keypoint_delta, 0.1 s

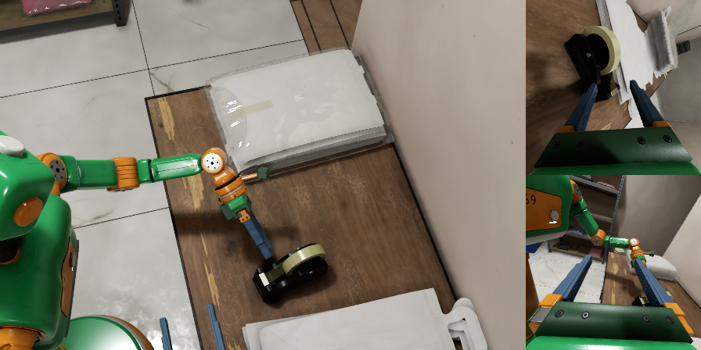R -96 1285 371, -25 7 97, 95 -16 26, 80. L 58 1456 580, 52 51 -68, -3 -79 -61, 61. Camera 1567, 3 89 46, 100 -3 0

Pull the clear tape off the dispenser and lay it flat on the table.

R500500500 L500500500500499500500499500
